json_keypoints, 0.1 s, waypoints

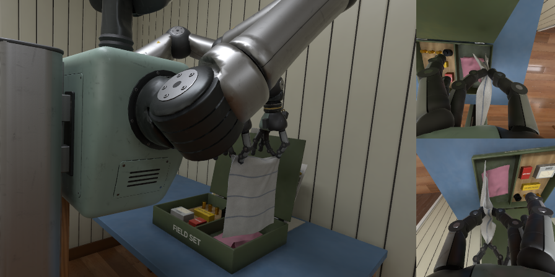R 431 -28 1129, 24 0 -97, 0 100 0, 0, tips 0 -6 146, 23 78 146, 0 9 148, -23 78 145. L 620 -31 1133, 24 -1 -97, 0 -100 1, 0, tips 0 13 146, 23 -78 145, 0 -4 146, -23 -77 145. Base. Camera -184 -531 1266, 69 72 -11, 73 -68 7
{"right": {"points": [402.3, -28.4, 1245.6, 431.3, -38.2, 1129.1, 431.4, -18.2, 1129.1], "thumb": [0.0, -5.6, 145.7], "index": [23.0, 77.6, 145.6], "middle": [0.0, 9.5, 147.6], "ring": [-23.0, 77.5, 145.0]}, "left": {"points": [591.2, -30.0, 1249.4, 620.3, -41.2, 1133.1, 620.3, -21.2, 1132.9], "thumb": [0.0, 12.7, 145.7], "index": [23.0, -77.5, 145.4], "middle": [0.0, -3.6, 146.4], "ring": [-23.0, -77.3, 145.4]}, "base": [0.0, 0.0, 0.000]}

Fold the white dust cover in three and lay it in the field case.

{"right": {"points": [405.7, -21.8, 1231.2, 434.9, -31.8, 1114.8, 435.1, -11.8, 1114.9], "thumb": [0.0, 12.1, 136.6], "index": [23.0, 77.5, 145.6], "middle": [0.0, -17.4, 133.4], "ring": [-23.0, 77.6, 145.0]}, "left": {"points": [595.2, -20.9, 1238.8, 623.7, -32.9, 1122.4, 623.8, -12.9, 1122.1], "thumb": [0.0, -4.8, 137.4], "index": [23.0, -77.3, 145.6], "middle": [0.0, 19.7, 133.0], "ring": [-23.0, -76.8, 145.2]}, "base": [0.1, -0.6, 0.000]}
